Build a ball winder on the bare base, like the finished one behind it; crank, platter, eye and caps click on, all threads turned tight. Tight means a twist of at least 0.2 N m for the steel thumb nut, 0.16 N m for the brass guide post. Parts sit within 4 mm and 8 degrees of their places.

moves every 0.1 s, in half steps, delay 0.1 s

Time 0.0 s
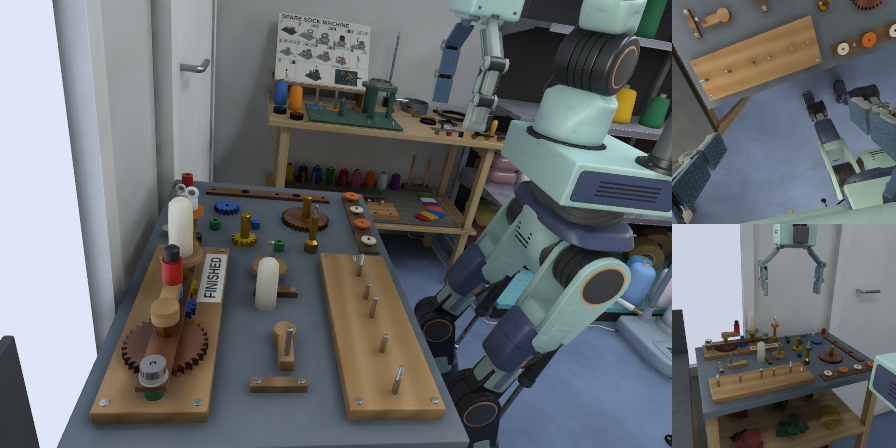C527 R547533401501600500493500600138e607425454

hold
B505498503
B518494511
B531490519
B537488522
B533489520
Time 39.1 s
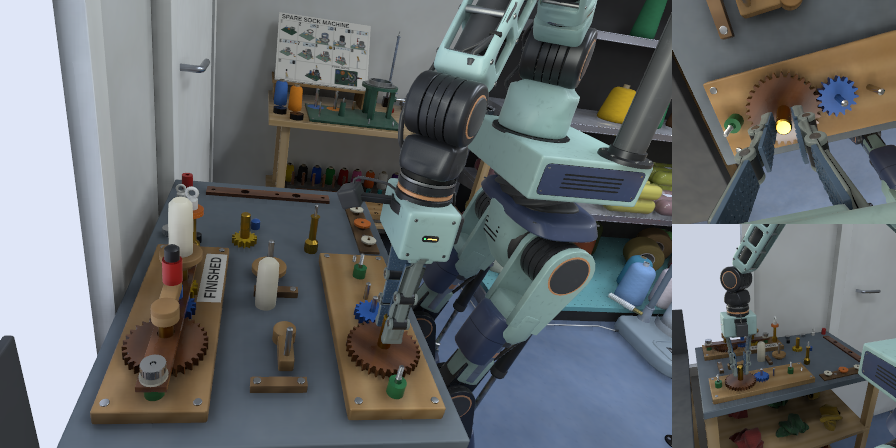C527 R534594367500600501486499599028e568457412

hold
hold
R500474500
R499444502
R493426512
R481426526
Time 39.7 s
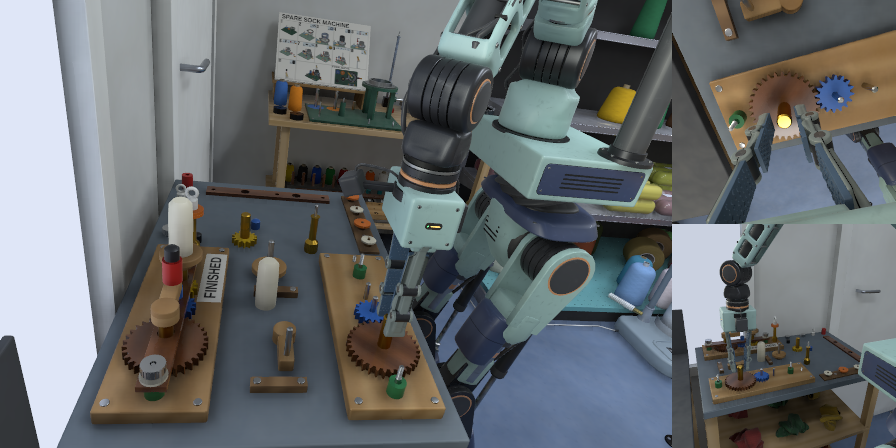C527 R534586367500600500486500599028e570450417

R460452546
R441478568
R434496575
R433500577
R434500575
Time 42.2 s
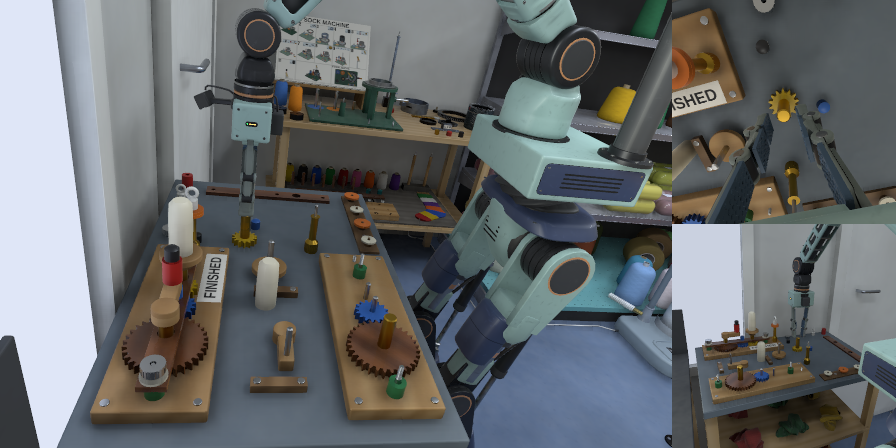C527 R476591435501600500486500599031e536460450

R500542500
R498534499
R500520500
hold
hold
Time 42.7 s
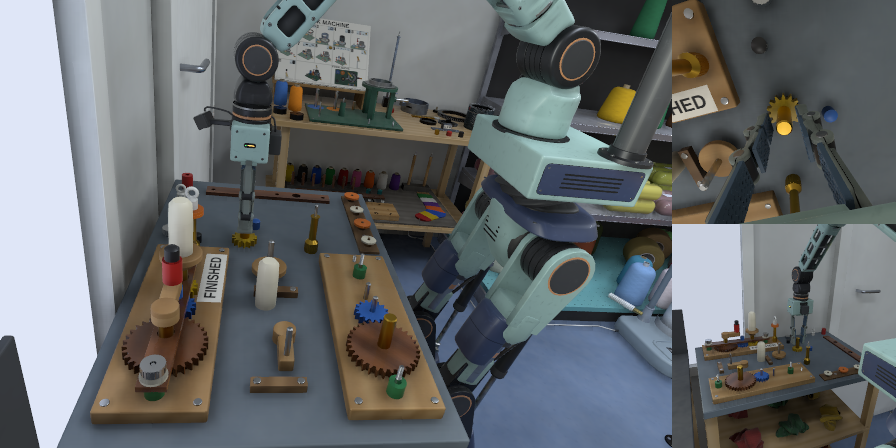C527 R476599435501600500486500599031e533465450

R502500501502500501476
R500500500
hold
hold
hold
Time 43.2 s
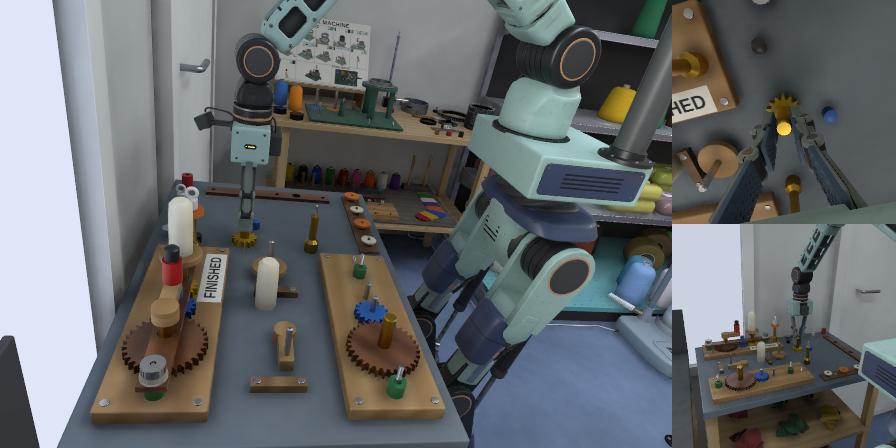C527 R476599435500600501486499599017e534465449

hold
hold
hold
R504474498
R511448493498500499500
R534440476
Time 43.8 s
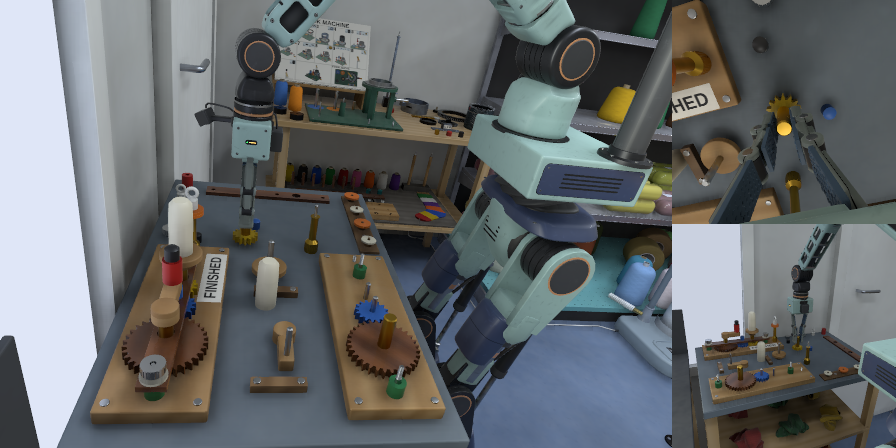C527 R477594434500600500486500599017e536461450

R558448459
R572462447
R578474443
R578486443501502498500
R578490443
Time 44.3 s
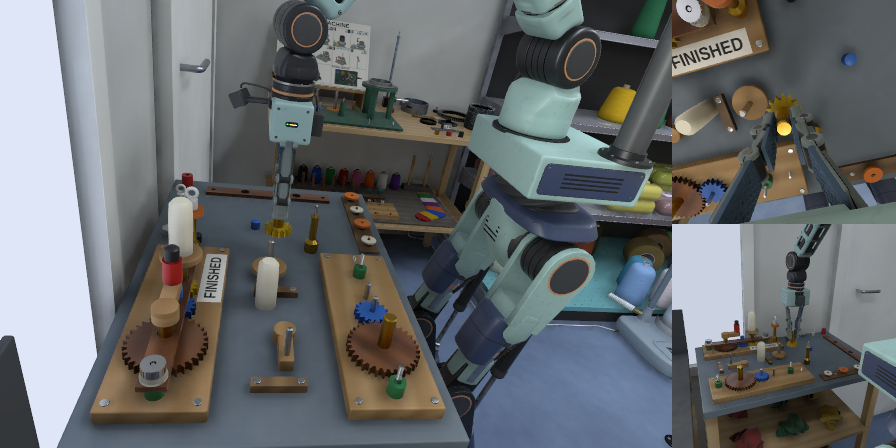C527 R496584420500600500487500599017e550449443

R582494441
R581496443
R582498441498502499500
R579500442
R576500444
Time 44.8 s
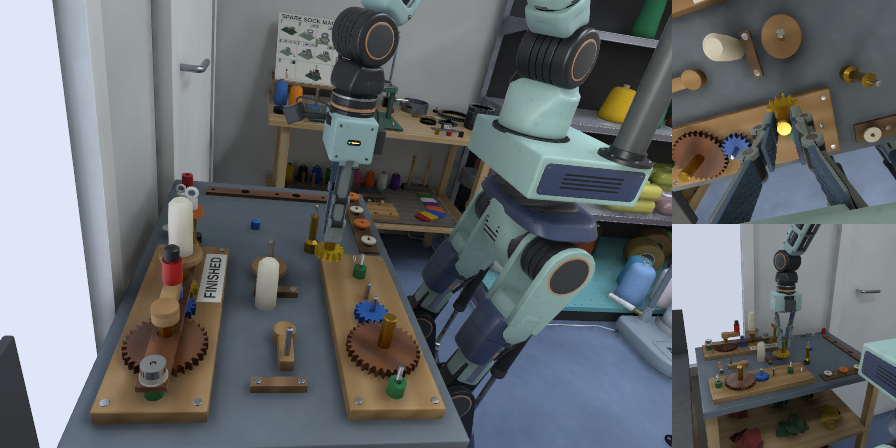C527 R518583404500600500488500599017e562443435

R571502448
R553506463
R532512477500502500500
R515510490
hold
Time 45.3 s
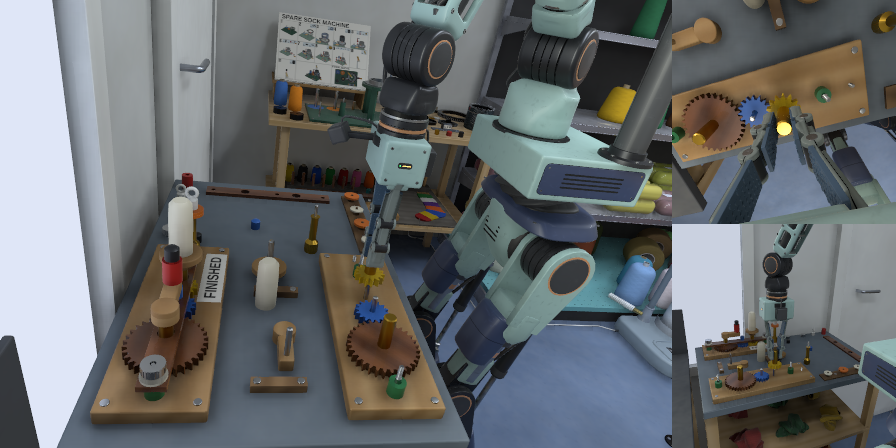C527 R530585396500600501489499599017e568443429

hold
hold
hold
R500502500
R500506500
R500508500
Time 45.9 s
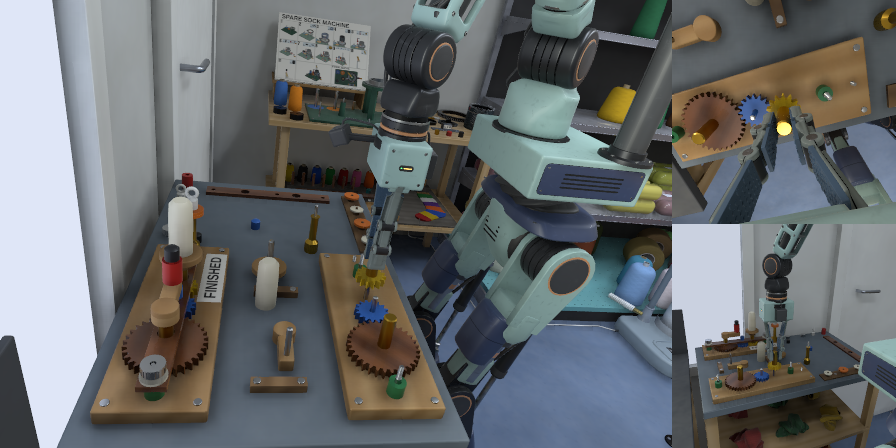C527 R530586396500600500489500599017e567443429

R500510500
R500510500
R500510500
R500510500
R500510500
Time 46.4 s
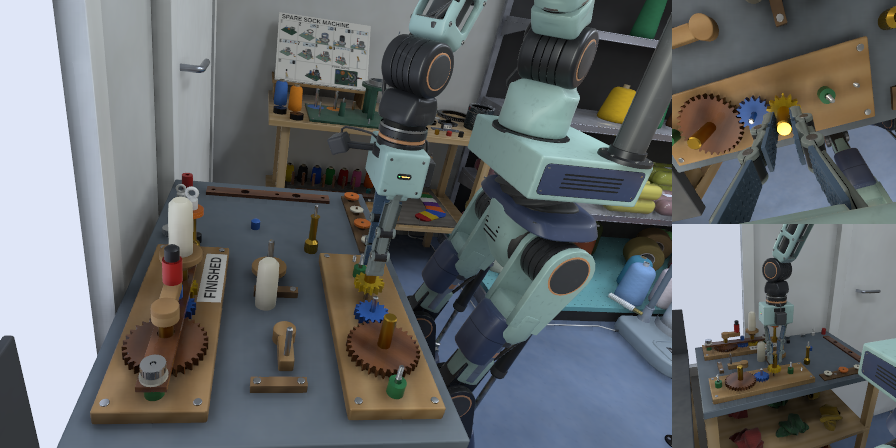C527 R530589396500600500489500599017e566445428

R500510500
R500510500
R500510500
R500508500
R500508500
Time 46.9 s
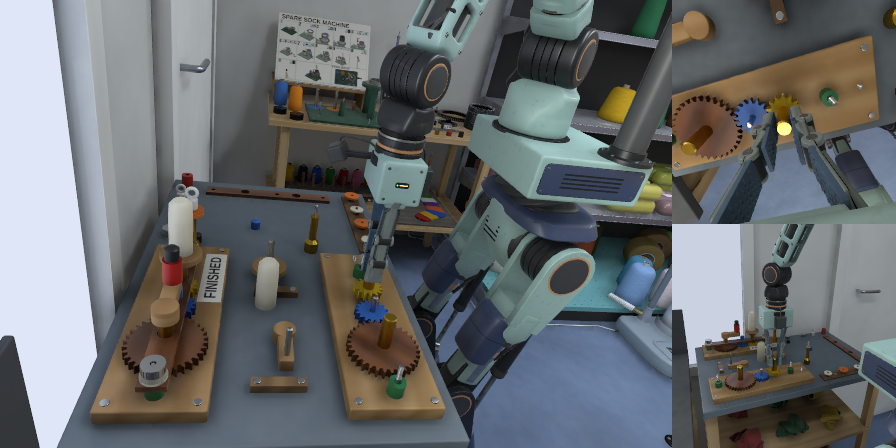C527 R530592396500600500489500599017e564447426

R500510500
R500510500
R500508500
R500504500
hold
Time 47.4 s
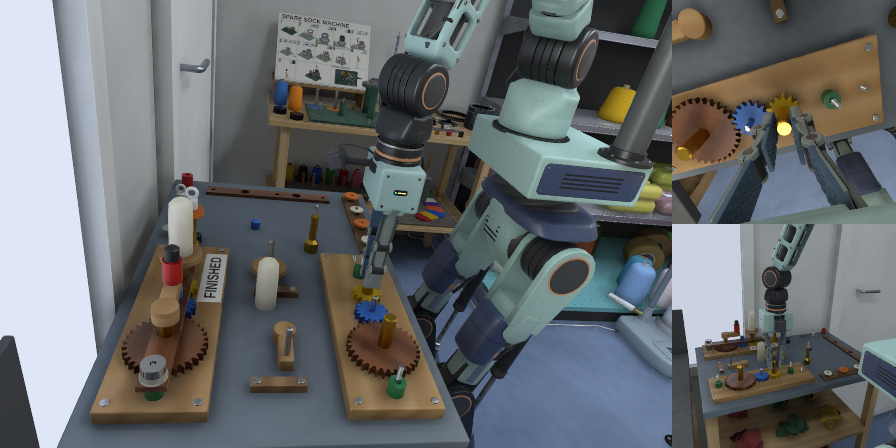C527 R530594395500600500489500599017e563448425

hold
R500500500500500500511
hold
hold
hold
hold
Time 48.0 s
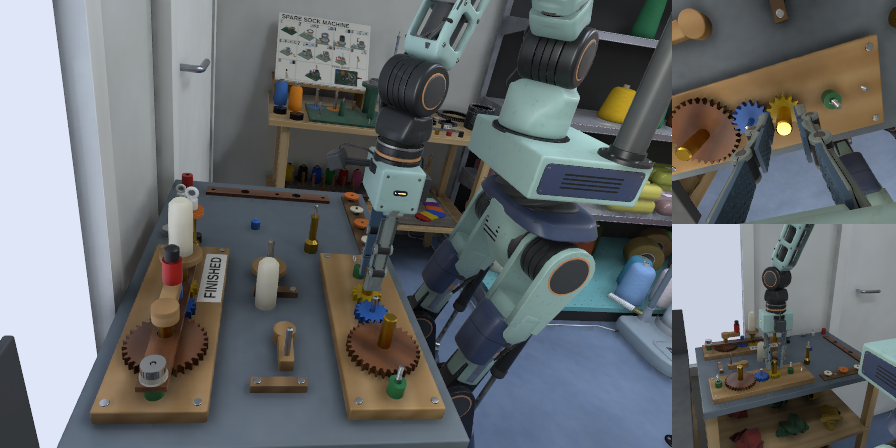C527 R530594395500600500489500599028e563448425

hold
R502470501
R498438503
R491418516
R483422534501500498500
R467448562
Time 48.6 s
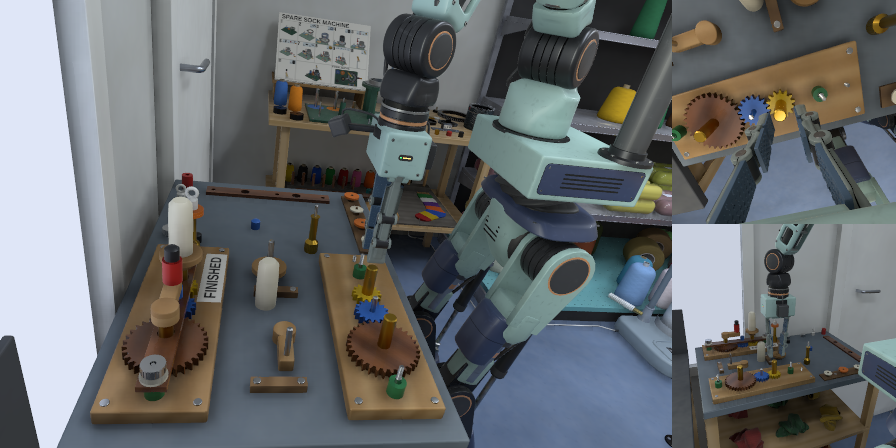C527 R528578399500600500489500599028e570439434

R453478586501500498503
R446496598
R446500598500498500505
R449500598
R449500598502500501504
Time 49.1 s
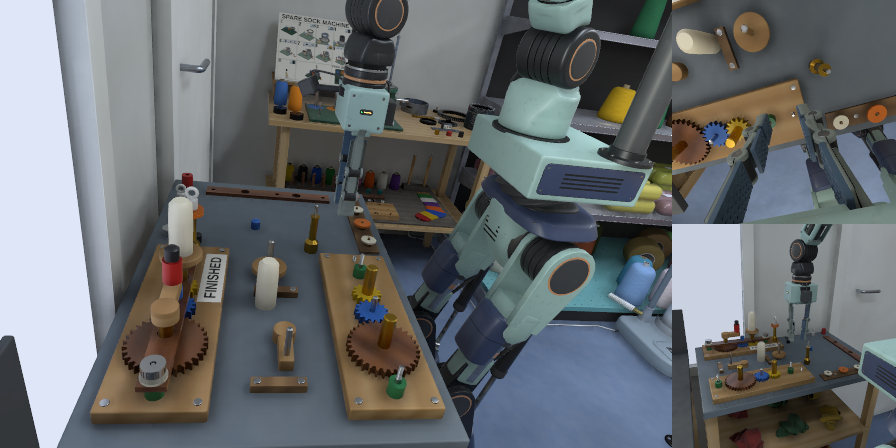C527 R515575424501600499488501599034e564437448

R447502597
R448504595502500501504
R450504596
R448506599500498500503
R448512595
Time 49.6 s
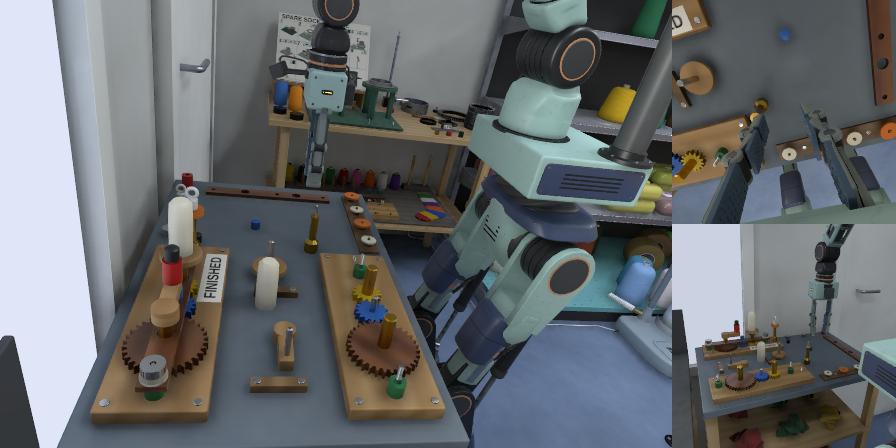C527 R501576451501600499487501599046e556439460

R449516593
R451522594502500501500
R451528594
R451540590
R455550583
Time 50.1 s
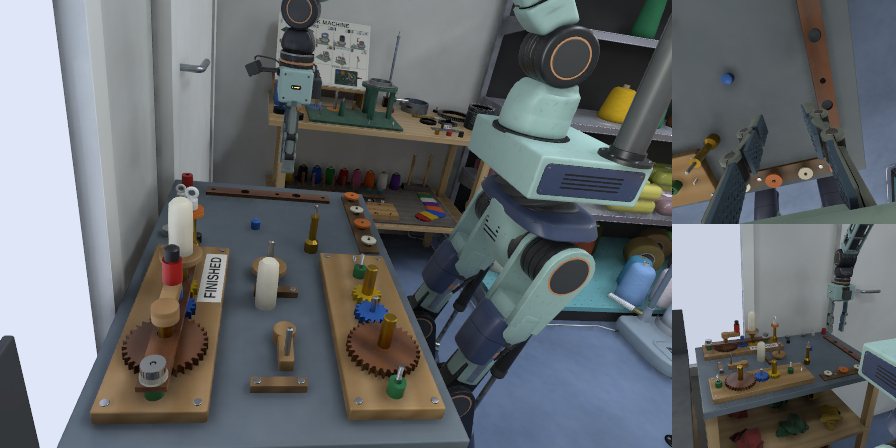C527 R487584477501600499487501599046e544448472

R465566565
R475576548
R484570528
R492552509
R499528502
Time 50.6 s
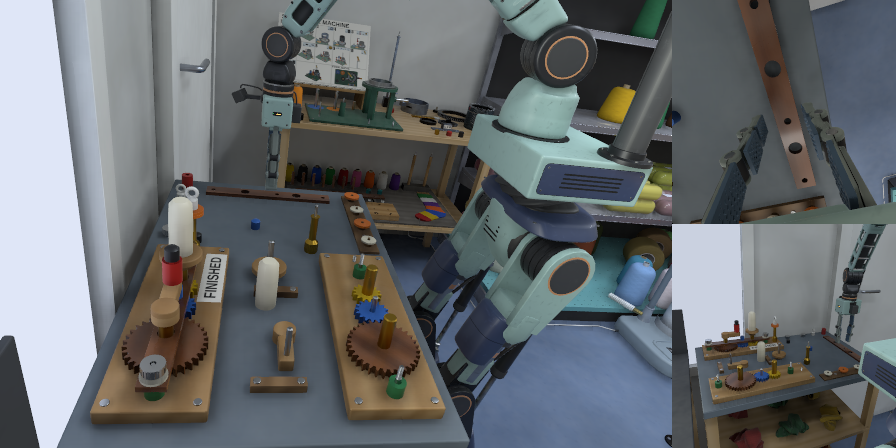C527 R481602488501600499487501599046e533462479

R500508500
hold
hold
R500508500
R500518500
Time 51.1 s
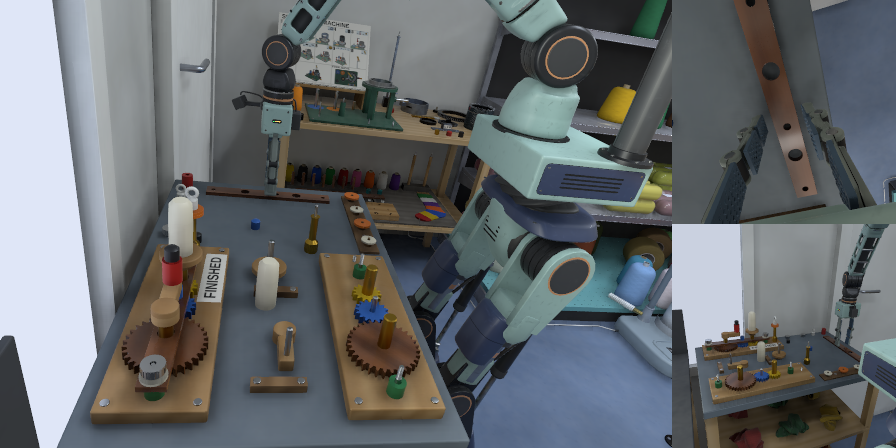C527 R481603488501600500487500599045e532463479

R500520500
R498514499
R500508500
R500504500500498500500
hold
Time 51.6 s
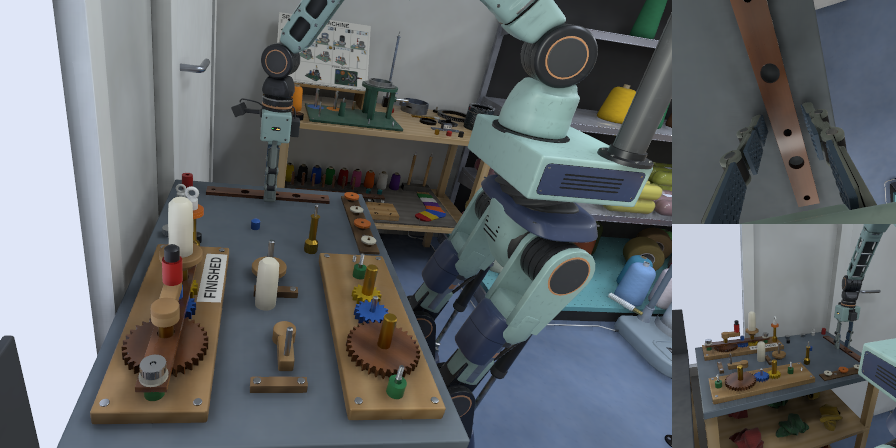C527 R481607488501600500486500599046e531465480

R500498500500500500473
hold
R500500500
hold
hold
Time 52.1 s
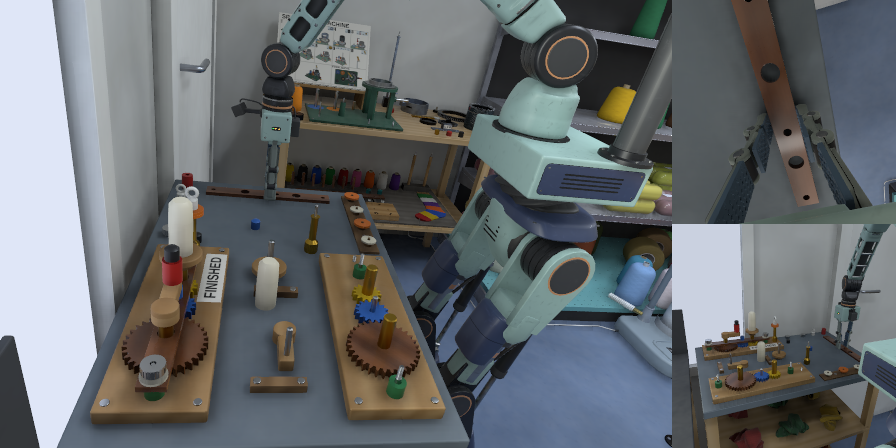C527 R481606488501600500486500599031e531465480

hold
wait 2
R502470497500498500500
R506440490500496500500
R516422468500486500500
R527424444500476500500
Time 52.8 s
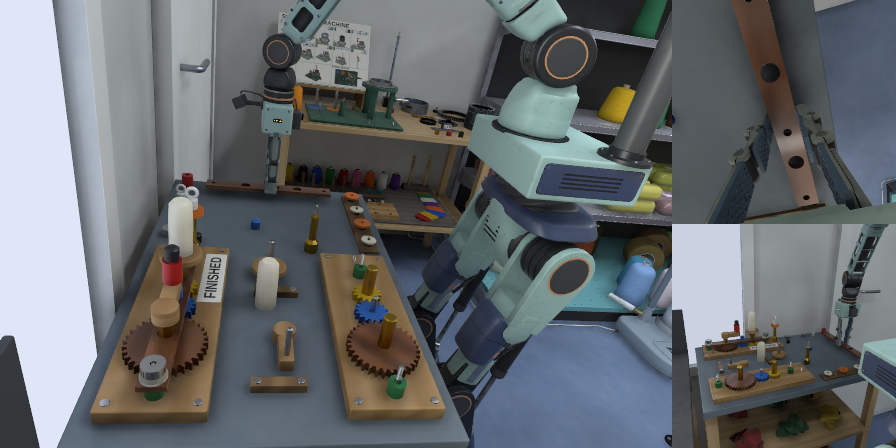C527 R482598487500600500483500599031e536457478

R535438426501470498500
R541452413501466498500
R542468411501464498500
R542476411498462499500
R543482409498462499500
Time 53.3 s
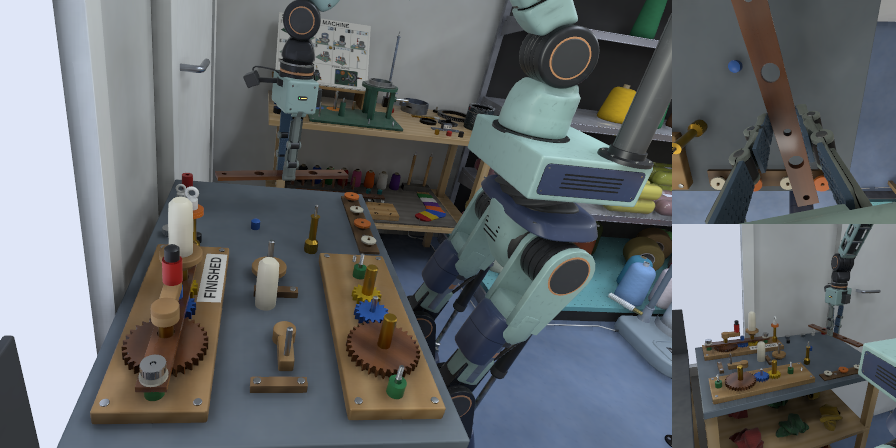C527 R492584465500600501454500589031e548445468

R543484409498464499500
R542488411499464497500
R542492411500462500500
R544494410500462500500
R543494409498464499500
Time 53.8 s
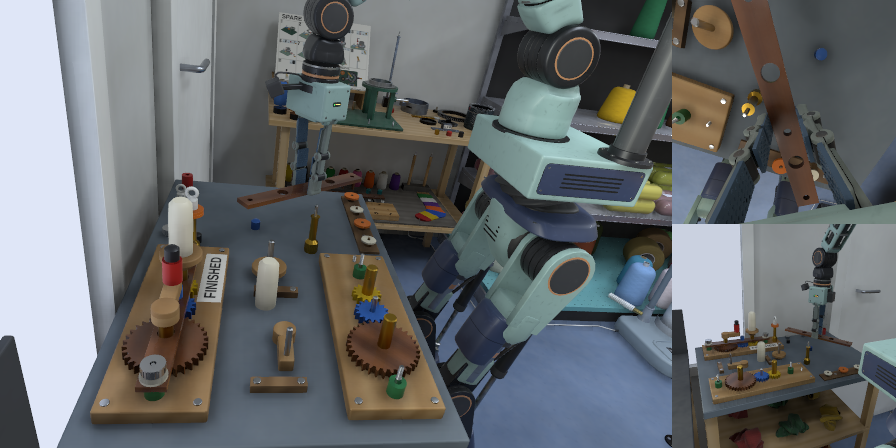C527 R504580440500600500426500567031e554440458

R542496411498464499500
R542500411500464500500
R544500410500462500500
R543500412498464499500
R542500411498464499500
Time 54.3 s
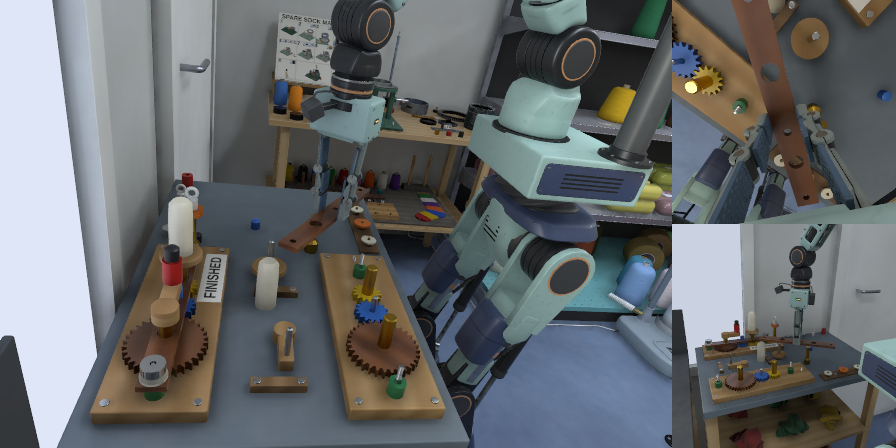C527 R516580416500600501407500537031e557440449

R542500411500464500500
R544500410500462500500
R544500410498462499500
R542504414498464499500
R538508421498468499500
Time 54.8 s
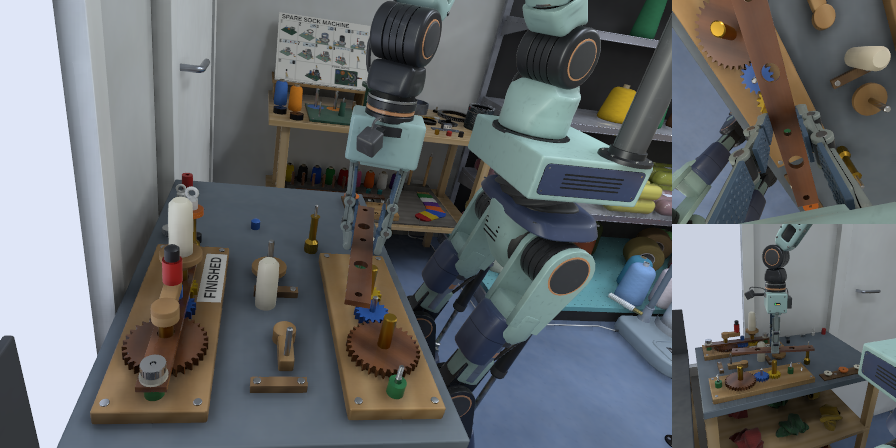C527 R527580391501600500400501502031e559444438

R525520443498478499500
R515528465498486499500
R506522485
R502506497499498502500
hold
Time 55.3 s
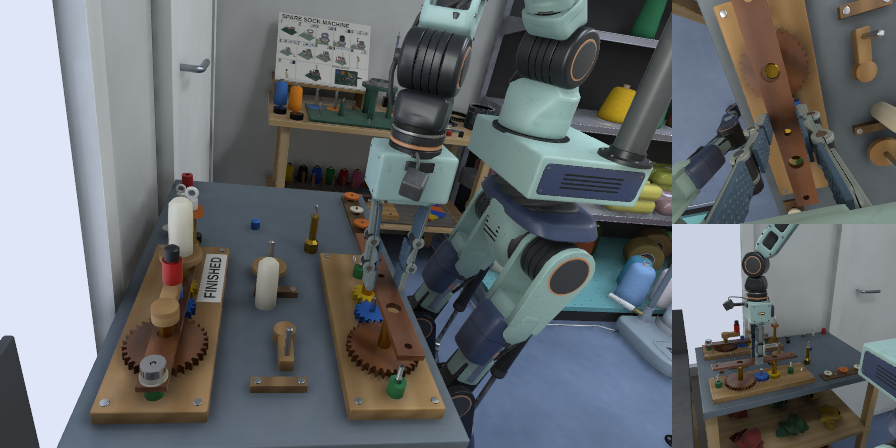C527 R532585380501600500401501486031e557448432

hold
hold
R500502500
R500504500
R499508502
R499510502
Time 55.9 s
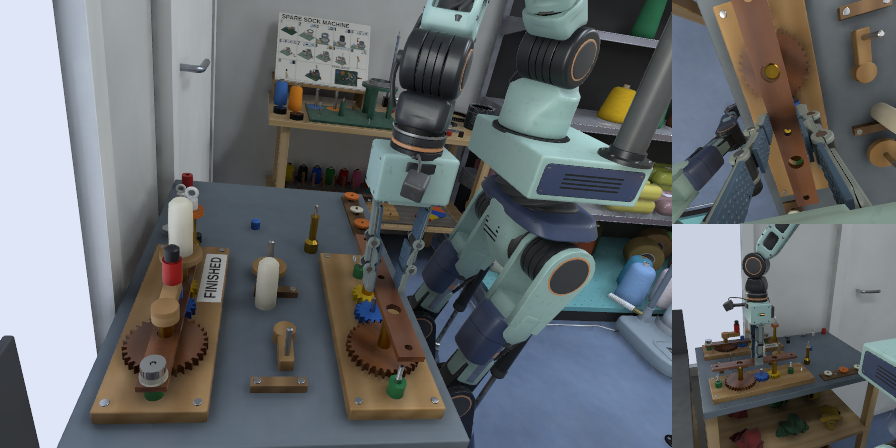C527 R533585380501600500401501486031e557449431

R500510500
R500510500
R500510500
R500510500
R500510500
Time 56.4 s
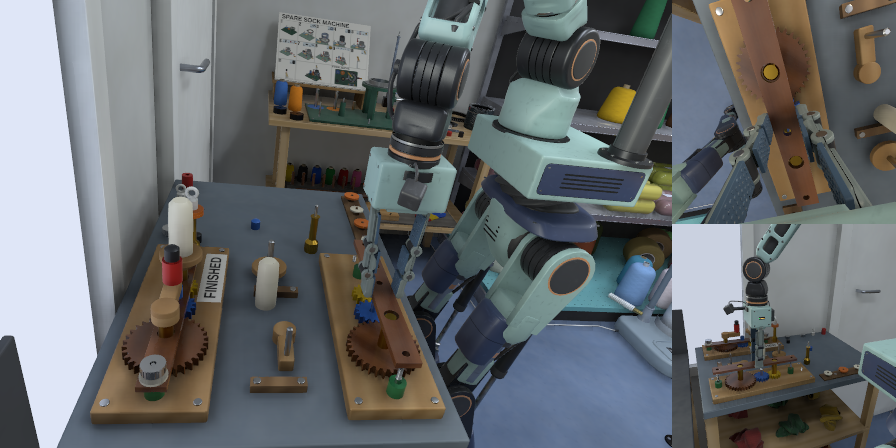C527 R533588380501600500401501486031e556450430

R500510500
R500510500
R500510500
R500510500
R500510500
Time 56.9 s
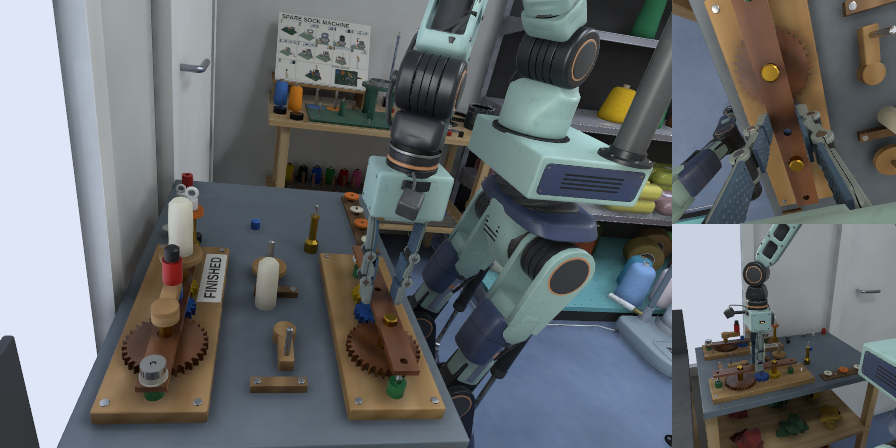C527 R532591380501600500401501486031e555452429

R500510500
R500510500
R500510500
R500510500
R500512500
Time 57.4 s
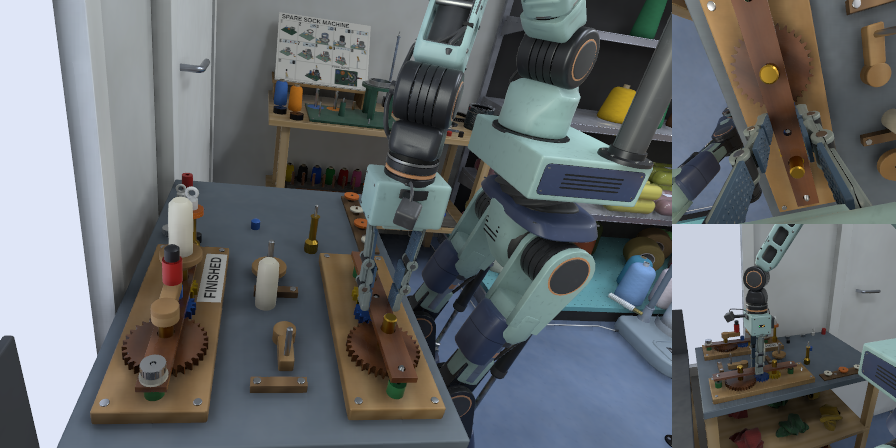C527 R532594380501600500401501486031e554454428

R500512500
R500510500
R500508500
R500506500
hold
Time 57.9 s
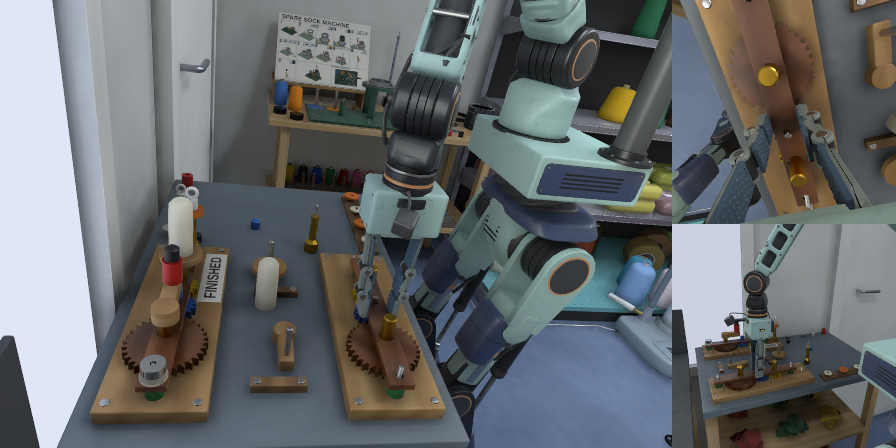C527 R532597380501600501401501486031e554455426

hold
R500502500500500500511
hold
hold
hold
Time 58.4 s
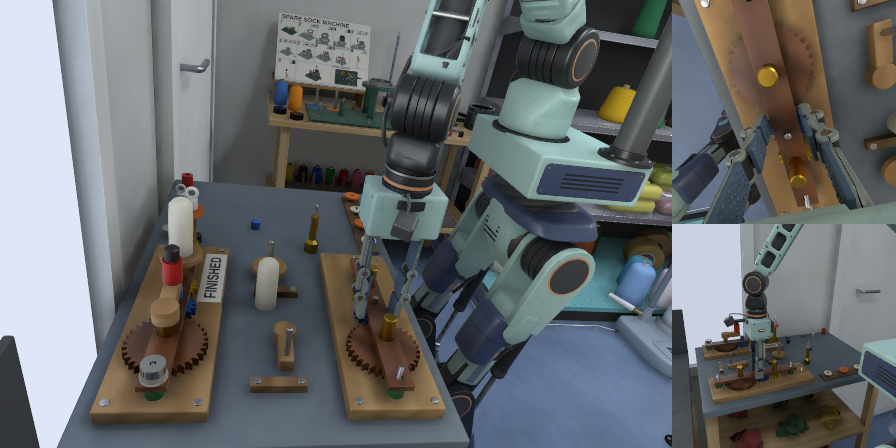C527 R532597380501600501401501486042e554455426

hold
hold
R501472503500502500500
R500446512500506500500
R499440538500514500500
R499452566500524500500
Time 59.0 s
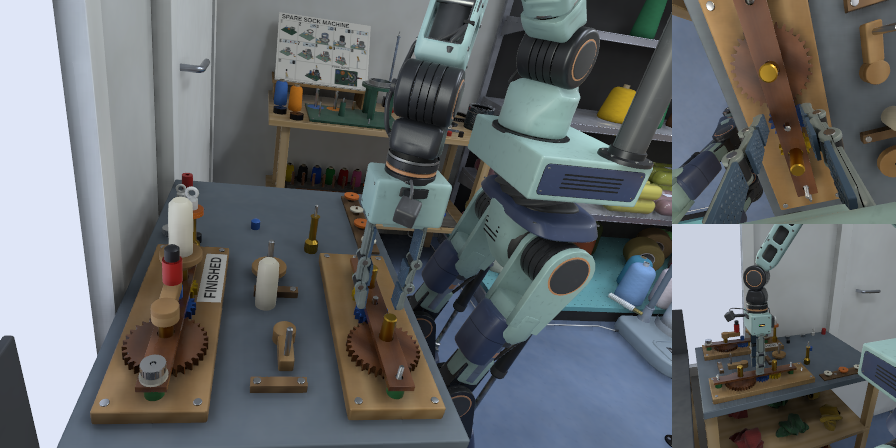C527 R532590383500600500401500490042e557448432

R498472580500530500500
R498490589501534498500
R497500590501536498500
R497500590500534500500
R498500589500534500500
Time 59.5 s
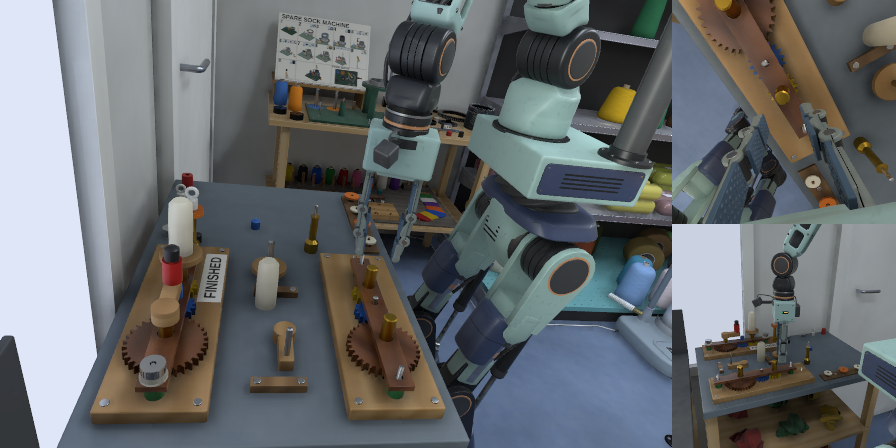C527 R532584406501600500402501520042e561439444

R498500589501534498500
R497500590501534498500
R499500591502534501500
R500500590502536501500
R498500589501534498500
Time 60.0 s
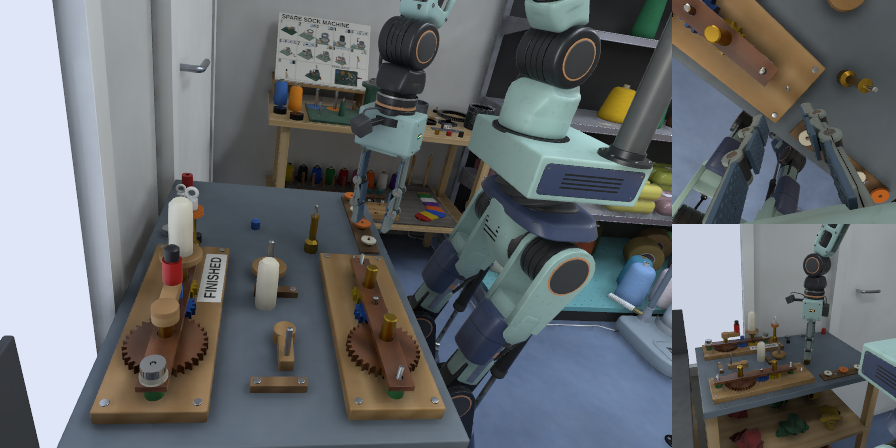C527 R532584430500600500414500551042e563435455

R497502590501534498500
R496504592502534501500
R500506590502534501500
R500510590501534498500
R498516589501534498500
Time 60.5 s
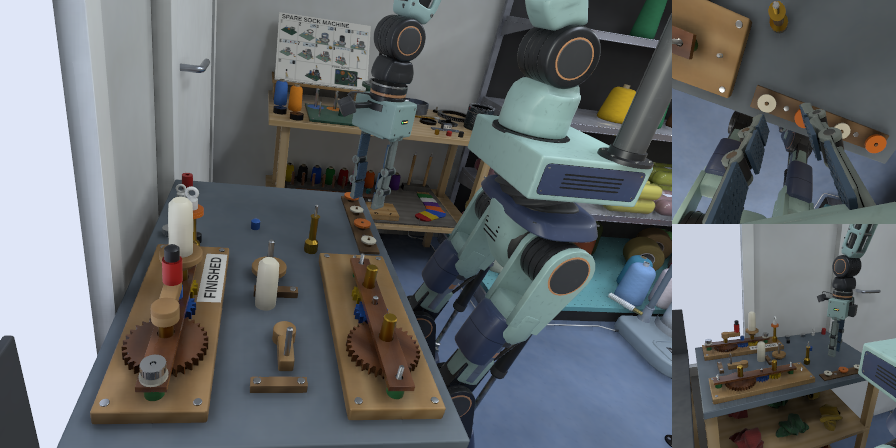C527 R531585455501600500435501576042e562434466

R498522589502532501500
R498534580502530501500
R499546571500528500500
R498548547502518501500
R500542521502508501500
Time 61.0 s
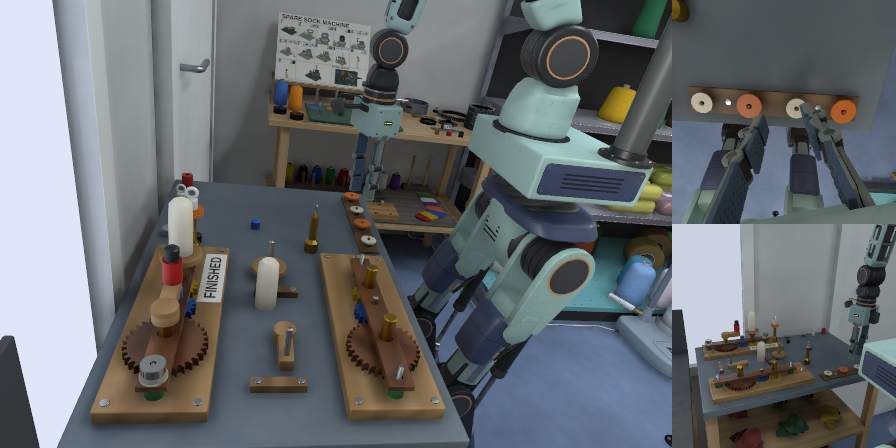C527 R531595476501600499460501591042e553441477

R501526503
hold
hold
hold
R498508499
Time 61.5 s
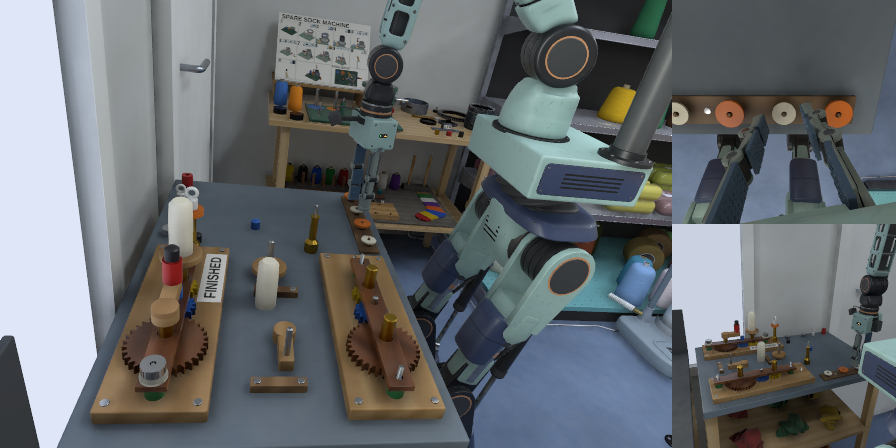C527 R531599478500600500461500592042e550443477

R498516499
R500518500
R500516500
hold
hold
